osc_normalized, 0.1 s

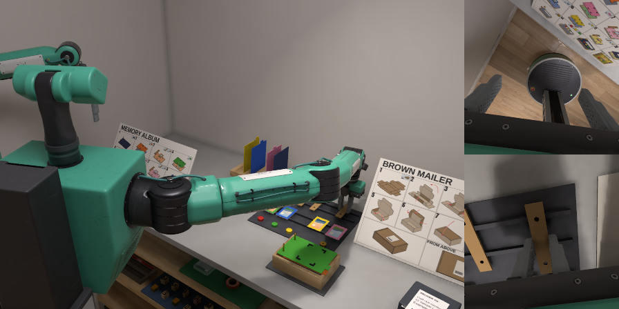R 628 -697 42, 1 0 -100, -42 -91 -1, 21. L 454 211 394, 0 0 -100, 0 -100 0, 110. Base. Camera -703 -574 893, 87 20 -44, 22 -98 0

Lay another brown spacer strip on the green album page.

[-0.098, 0.059, 0.071, 0.000, 0.000, 0.000, 0.78, 0.000, 0.000, 0.000, 0.000, 0.000, 0.000, -1.00, 0.000, 0.000, 0.000]
